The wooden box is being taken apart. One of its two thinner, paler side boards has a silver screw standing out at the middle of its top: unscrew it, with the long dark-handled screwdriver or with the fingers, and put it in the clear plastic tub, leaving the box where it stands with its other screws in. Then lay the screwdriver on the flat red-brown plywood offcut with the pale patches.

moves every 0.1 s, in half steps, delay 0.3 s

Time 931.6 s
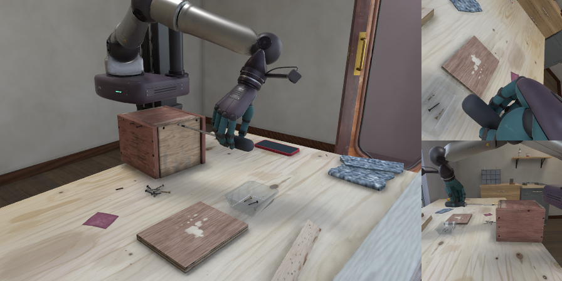C519 R515565439494599515433507426022t514527624i519564625m504565624r488561621l472561609e457483489

R504500507464500535500
R502502509464500535500
R502500509466500534500
R502502509467500535500
R502502509469500534500
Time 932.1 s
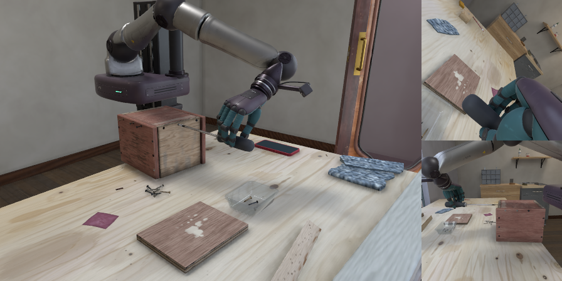C519 R515565439466593488436468430022t514527624i519564625m504565624r488561621l472561609e473489498

R501502507476500524500
hold
Rr500497499
hold
hold
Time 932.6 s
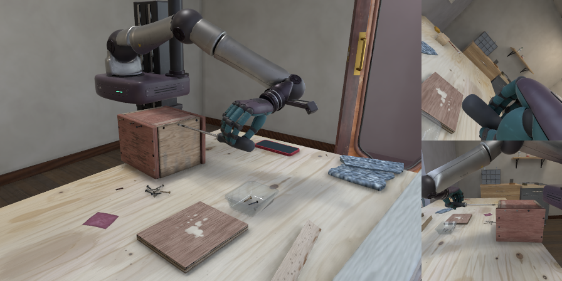C519 R516565440449581471445444438022t514527624i519564625m504565624r488561621l472561609e482497503

R494498500512500489500
R493496498522500477500
R490494495533500468500
R490494495534500463500e448450466
R492496497536500465500e446454471
R492494497534500463500
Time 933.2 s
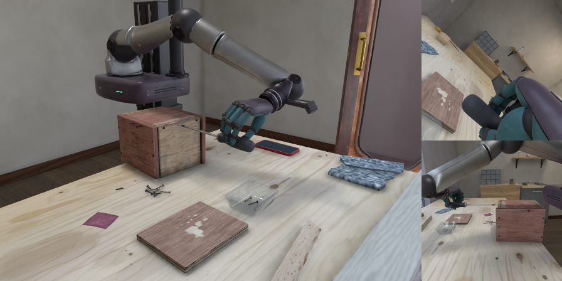C519 R516565439454586476442451435022t514527624i519564625m504565624r487561621l472561609e478493501

R493496498534500463500
R492496497534500463500
R492496497536500465500
R492496497536500465500
R492498497536500462500
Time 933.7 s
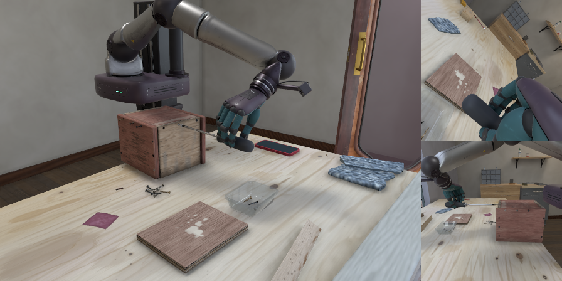C519 R515565439478598499433484427022t515527624i519564625m504565624r487561621l472561609e466484494

R492498497536500462500
R492498497534500463500
R493498498534500463500
R493500498534500463500
R492502500534500463500
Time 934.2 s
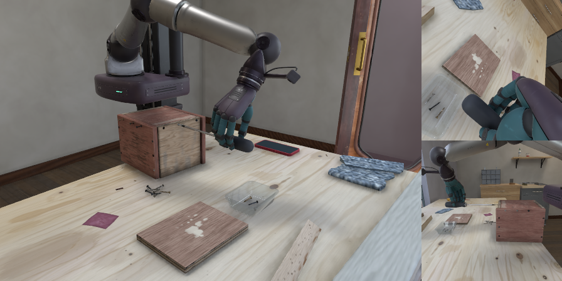C519 R515565439503597524434520428022t515527624i519564625m504565624r487561621l472561609e452483487

R492502500534500463500
R492502500534500463500
R493502498534500463500
R493502498534500463500
R494502500534500463500
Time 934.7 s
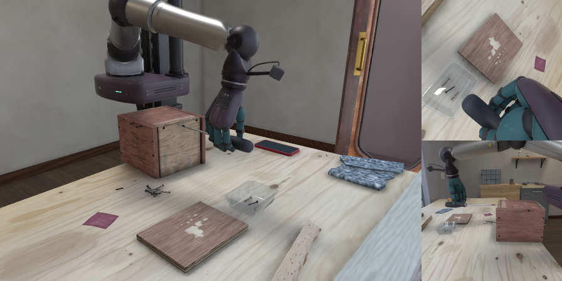C519 R515565439524586545442550436022t515527624i519564625m504565624r487561621l472561609e442486482

R494502500534500463500
R494502500534500463500
R494504500534500463500
R494504503534500463500
R494506503534500463500
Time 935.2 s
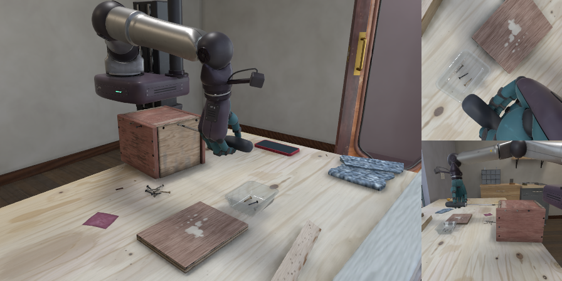C519 R514565438544564563458577452022t515527624i519564625m504565624r487561621l472561609e433495477

R494506503534500463500
R494504503533500465500
R497502503524500476500
hold
R500498506
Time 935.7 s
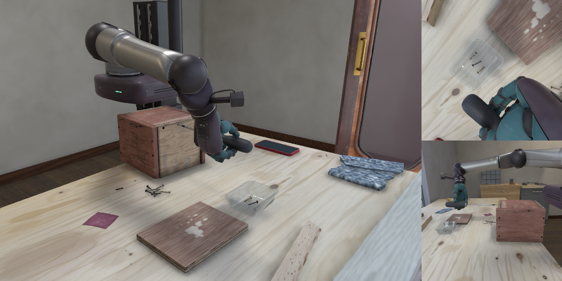C519 R514566438556533576480594473022t515527624i519564625m504565624r487561621l472561609e429509474

hold
hold
hold
R501496504
R503494503490498509500
R504492504478498520500
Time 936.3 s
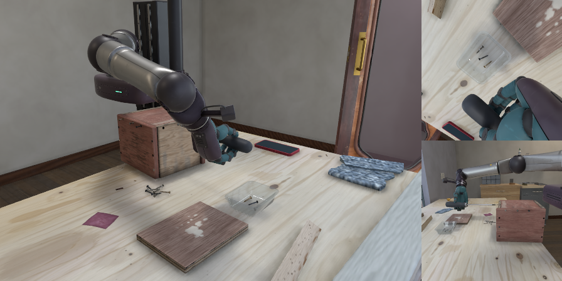C519 R514566438559519578490598483022t515527624i519564625m504565624r487561621l472561609e430515474

R504490504469500531500
R503490506466500534500
R501490504466500534500
R503490506466500534500
R503490506466500534500
R504490507464500535500
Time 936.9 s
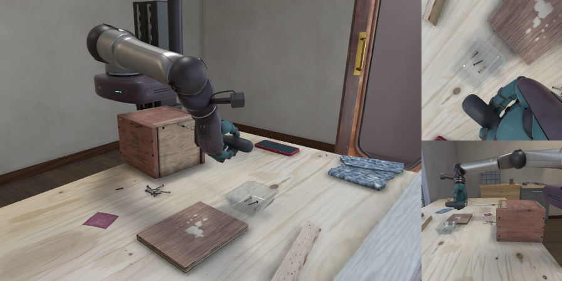C519 R514565438553542574474591467022t514527624i519564625m504565624r487561621l472561609e430504475

R504490507464500535500
R504492507464500535500
R502492509467500535500m500490496r500498500
R502492509467500535500
R504492510467500535500
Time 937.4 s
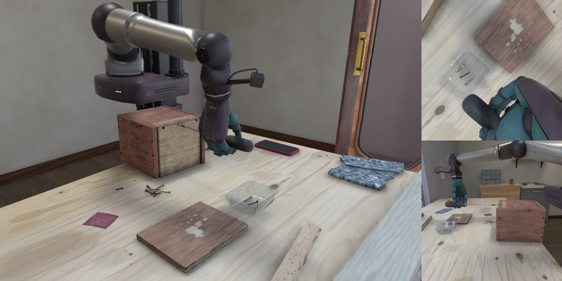C519 R515565438541568561455573448022t514527624i519564625m504565624r487561621l472561609e434494477

R505494509466500534500
R505494509466500534500
R505496509466500534500
R505496509464500535500
R505496509464500535500
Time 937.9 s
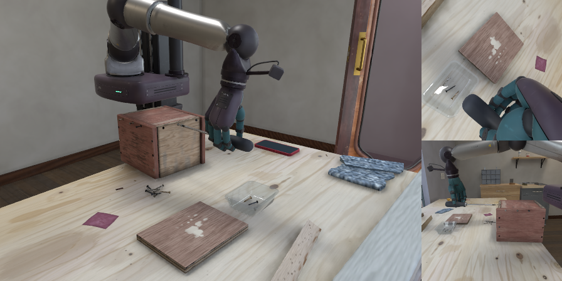C519 R515565439518590539439542433022t514527624i519564625m503565625r487561621l472561609e446485483

R505496509464500535500
R505496509467500535500
R505498509467500535500
R505500509467500535500
R504500510466500534500
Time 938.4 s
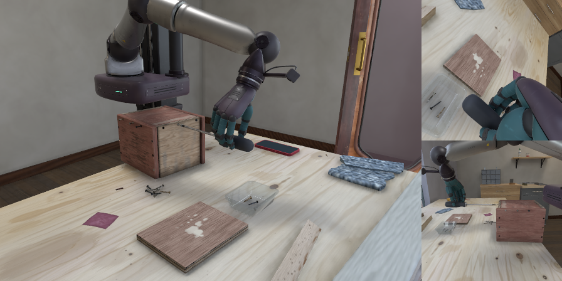C519 R515565439497598517433511426022t514527624i519564625m503565625r487561621l472561609e456483488

R504500510466500534500t501535486i501478492r501497499
R504500510466500534500
R502502509464500535500
R502502509464500535500
R502502509467500532500
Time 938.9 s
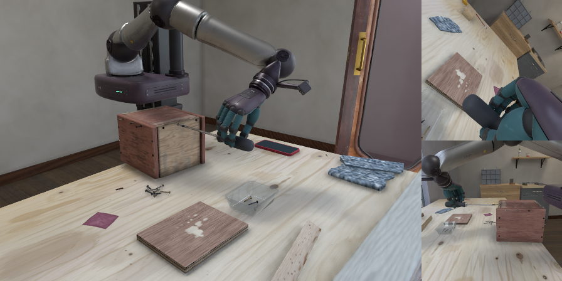C519 R515565439472596493435476428022t514527624i519564625m503565625r487561621l472561609e470488495

R501500507478500523500
hold
hold
hold
R493500498510500491500
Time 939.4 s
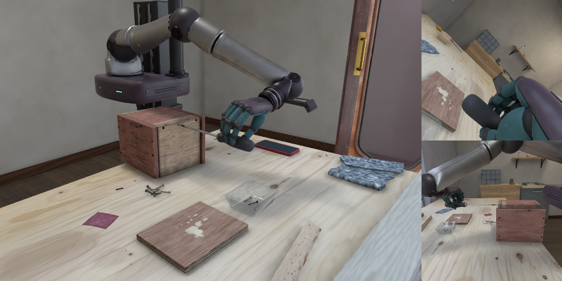C519 R516565440450582472444445438022t514527624i520564626m503565625r487561621l472561609e481497502

R492498497522500480500
R490496495531500469500
R490494495536498465500e449450468
R492494497534498463500
R492494497534500463500
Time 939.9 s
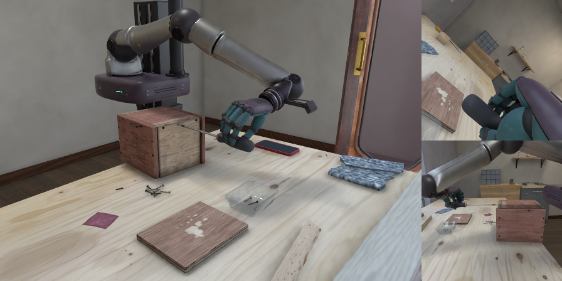C519 R515565440452584474443448437022t514527624i520564626m503565625r487561621l472561609e480496502

R492494497534500463500
R492496497536500465500
R492496497536498465500
R492498497536500465500
R492498497534500463500
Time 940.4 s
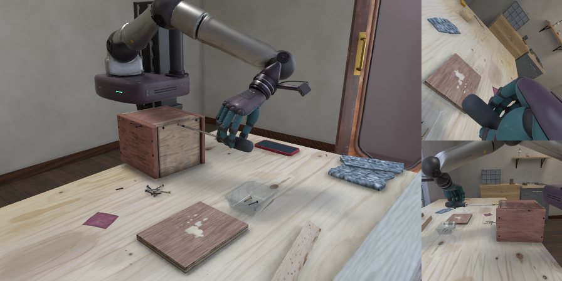C519 R515565439478597499433484427022t514527624i520564626m503565625r487561621l472561609e465485493

R492498497534500463500
R492498497534498463500
R492498497534498463500
R493500498536500462500
R493500498536500462500
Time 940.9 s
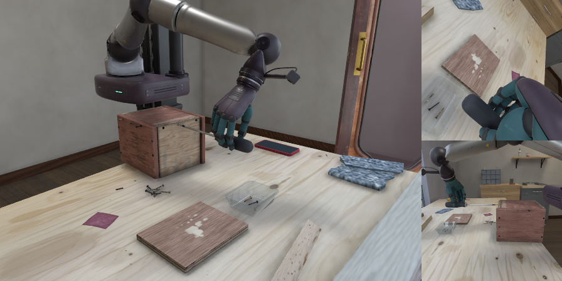C519 R515565439500598521433516427022t515527624i520564626m504565625r487561621l472561609e455483488

R493500498534500463500
R493502498534500463500
R493502498534500463500
R493502498534500463500
R493502498534500463500
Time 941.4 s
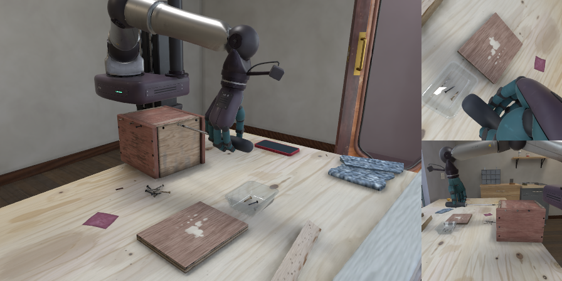C519 R515565439524586545442550436022t515527624i520564626m504565625r487561621l472561609e442487481

R494502500534500463500
R494504500534500463500
R494504500534500463500
R493504501534498463500
R493504501534498463500
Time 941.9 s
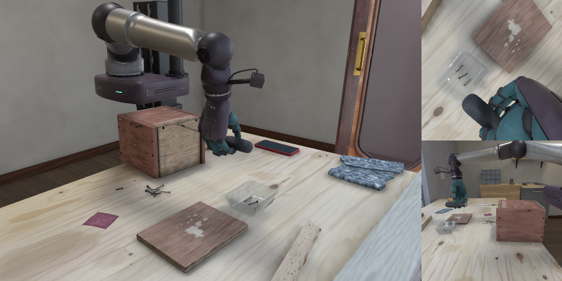C519 R514565438545561565460579454022t515527624i520564626m503565625r487561621l472561609e432499476

R494504503534500463500
R496504504533500465500
R497502503522500474500
hold
hold
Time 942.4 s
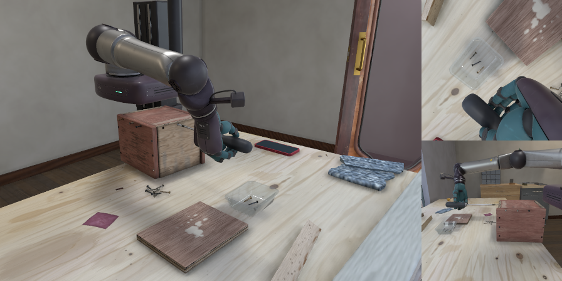C519 R514566438557530577482595476022t515527624i520564626m504565625r487561621l472561609e429513474

hold
hold
R501498504
R503496506499500501500
R503494506490500509500
R503492506479500522500
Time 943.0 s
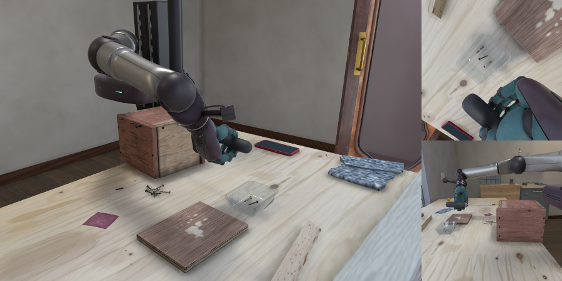C519 R514566438559519579491598483022t515527624i520564626m504565625r487561621l472561609e430516474

R501490504470500530500e501438504
R504490504466500534500
R504488504464500535500
R503490506464500535500
R503490506466500534500
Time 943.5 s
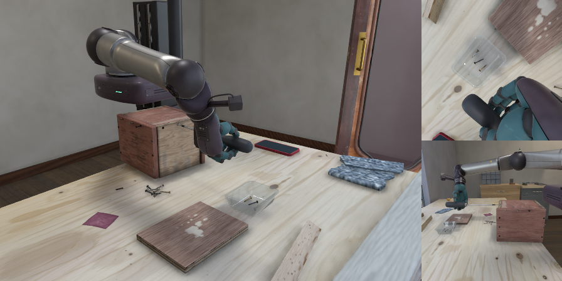C519 R514565438554538575477592470022t514527624i520564626m503565625r487561621l472561609e430507474

R503492506466500534500
R504492507466500534500
R504492507464500535500
R504492507464500535500
R502492509466500534500
